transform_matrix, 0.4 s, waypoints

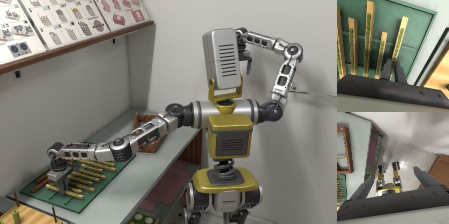R 376 -147 434, 0 0 -100, 0 -100 0, 110. L -51 744 39, 0 0 -100, -88 47 0, 11. Base. Camera -1227 342 960, 90 -6 -42, -7 -100 -1
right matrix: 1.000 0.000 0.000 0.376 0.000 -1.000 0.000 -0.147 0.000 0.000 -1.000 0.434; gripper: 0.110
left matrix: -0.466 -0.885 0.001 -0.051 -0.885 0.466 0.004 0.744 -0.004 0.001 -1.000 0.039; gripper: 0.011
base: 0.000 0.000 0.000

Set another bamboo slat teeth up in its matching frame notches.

right matrix: 1.000 0.000 0.000 0.376 0.000 -1.000 0.001 -0.147 0.000 -0.001 -1.000 0.433
left matrix: -0.457 -0.889 -0.005 -0.023 -0.889 0.457 0.001 0.725 0.001 0.005 -1.000 0.092; gripper: 0.000
